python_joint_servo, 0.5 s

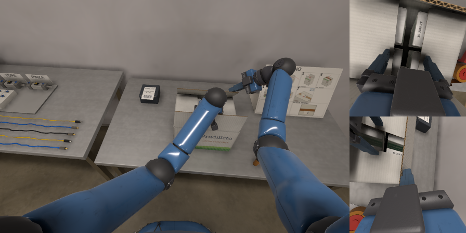R joints 19 46 72 43 -106 -112, 695 -278 279, 29 59 -75, 87 17 47, 0. L joints -40 40 75 -14 -94 31, 609 -153 205, 43 -4 -90, -9 -100 0, 94. Torso joints 676. Base. Head 0 52. Camera 106 0 816, 62 0 -78, 0 -100 0
right.servo_j([0.339, 0.798, 1.254, 0.748, -1.856, -1.953])
right.gripper.move(0.000)
left.servo_j([-0.692, 0.693, 1.317, -0.246, -1.634, 0.535])
left.gripper.move(0.094)
torso.move(0.676)
base.move(0.000, 0.000, 0.000)
head.move(0.001, 0.900)

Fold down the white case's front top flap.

right.servo_j([0.366, 0.650, 1.325, 0.796, -1.806, -2.011])
left.servo_j([-0.687, 0.699, 1.335, -0.239, -1.653, 0.524])
